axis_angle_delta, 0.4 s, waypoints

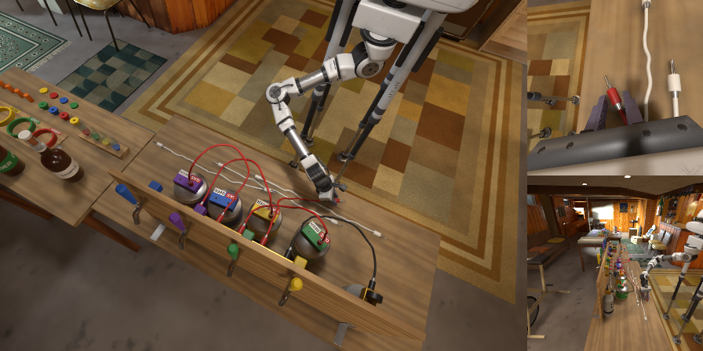R 611 134 21, -12 56 -82, 98 22 0, 28. Base. Camera 1187 5 1085, -44 -17 -88, -45 89 5

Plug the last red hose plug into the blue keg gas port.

position: -0.1 0.3 -0.5
base: 0.0 0.0 0.0
